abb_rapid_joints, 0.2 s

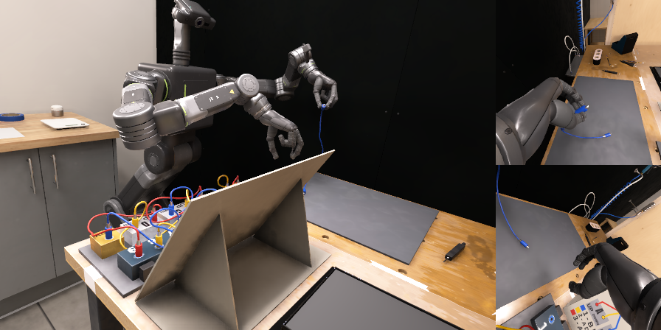R joints 76 46 -63 113 55 -73 36, 519 -134 1050, 17 0 -98, 88 44 16, 34, tips 14 22 124, 24 71 125, 6 72 126, -10 40 66, -21 39 60. L joints 91 46 -61 106 64 -84 85, 542 154 1180, 19 -45 -87, -94 -34 -2, 9, tips 14 -33 125, 23 -57 125, 6 -57 125, -10 -43 56, -22 -42 51. Torso joints 310. Base. Camera 818 -949 1292, -43 84 -32, 87 48 8
T_ROB_R: MoveAbsJ [76.2,45.6,-63.3,113.0,55.1,-73.1,36.2], vmax, fine, tool0;
T_ROB_R: g_MoveTo 34.1;
T_ROB_R: Set_thumb [14.5,22.4,124.4];
T_ROB_R: Set_index [23.8,71.3,125.5];
T_ROB_R: Set_middle [6.3,71.6,125.6];
T_ROB_R: Set_ring [-9.9,40.1,66.0];
T_ROB_R: Set_little [-21.0,38.7,59.8];
T_ROB_L: MoveAbsJ [91.4,45.8,-61.1,106.0,64.1,-84.0,84.9], vmax, fine, tool0;
T_ROB_L: g_MoveTo 9.2;
T_ROB_L: Set_thumb [14.2,-32.6,124.5];
T_ROB_L: Set_index [23.0,-56.8,125.2];
T_ROB_L: Set_middle [5.9,-56.8,124.9];
T_ROB_L: Set_ring [-10.5,-43.4,55.5];
T_ROB_L: Set_little [-22.3,-42.2,50.6];
Set_torso [309.8];
Set_base [0.0,0.0,0.0];

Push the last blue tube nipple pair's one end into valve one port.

T_ROB_R: MoveAbsJ [76.2,43.9,-64.0,111.9,54.1,-73.5,36.6], vmax, fine, tool0;
T_ROB_R: g_MoveTo 33.9;
T_ROB_R: Set_thumb [14.7,22.8,124.3];
T_ROB_R: Set_index [23.7,70.7,125.4];
T_ROB_R: Set_ring [-10.0,40.0,65.8];
T_ROB_R: Set_little [-20.8,39.2,59.7];
T_ROB_L: MoveAbsJ [91.9,49.2,-58.4,109.0,67.4,-83.9,82.9], vmax, fine, tool0;
T_ROB_L: g_MoveTo 0.0;
T_ROB_L: Set_thumb [15.1,-44.0,121.4];
T_ROB_L: Set_index [22.2,-51.9,123.6];
T_ROB_L: Set_middle [6.2,-51.3,122.4];
T_ROB_L: Set_ring [-10.3,-42.9,55.8];
T_ROB_L: Set_little [-21.7,-41.8,51.0];
